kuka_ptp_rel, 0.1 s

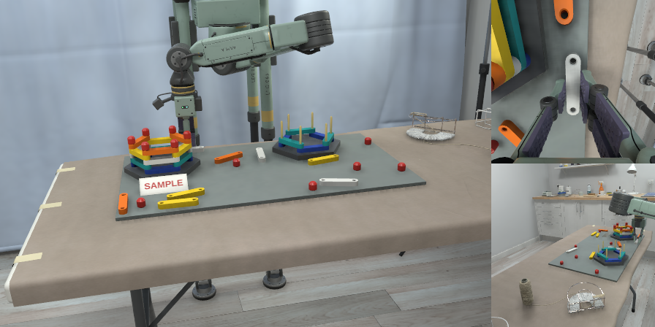R joints -37 105 87 138 77 81 -8, 495 -177 30, 0 0 -100, -100 4 0, 18. Torso joints 550. Base. Camera 1828 -242 470, -92 16 -36, 18 98 -4

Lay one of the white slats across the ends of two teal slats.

PTP_REL {A1 -0.50, A2 0.47, A3 -1.45, A4 -0.17, A5 -1.37, A6 0.64, A7 0.48}
GRIP(0.2)
